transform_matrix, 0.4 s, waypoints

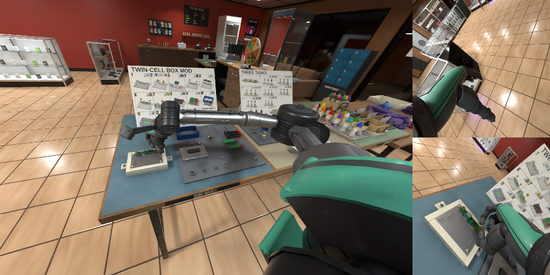R 535 -194 36, 5 -2 -100, 100 -2 5, 4, tips 14 33 105, 22 61 108, 7 44 72, -10 41 65, -21 41 59. L 477 359 298, 0 0 -100, -85 -53 0, 96, tips 15 12 123, 21 -106 124, 4 -106 125, -13 -107 122, -28 -104 102. Base. Head -40 30. Camera 131 -59 398, 58 -56 -59, -64 -76 9
right matrix: 0.023 0.999 0.046 0.535 1.000 -0.022 -0.018 -0.194 -0.017 0.046 -0.999 0.036; gripper: 0.004; thumb: 0.014 0.033 0.105; index: 0.022 0.061 0.108; middle: 0.007 0.044 0.072; ring: -0.010 0.041 0.065; little: -0.021 0.041 0.059
left matrix: 0.531 -0.848 0.002 0.477 -0.848 -0.531 0.000 0.359 0.001 -0.001 -1.000 0.298; gripper: 0.096; thumb: 0.015 0.012 0.123; index: 0.021 -0.106 0.124; middle: 0.004 -0.106 0.125; ring: -0.013 -0.107 0.122; little: -0.028 -0.104 0.102
base: 0.000 0.000 0.000
head: -0.704 0.522

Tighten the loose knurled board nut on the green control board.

right matrix: 0.021 0.999 0.046 0.535 1.000 -0.020 -0.019 -0.194 -0.018 0.047 -0.999 0.037; gripper: 0.000; thumb: 0.012 0.041 0.105; index: 0.024 0.051 0.106; ring: -0.010 0.041 0.064
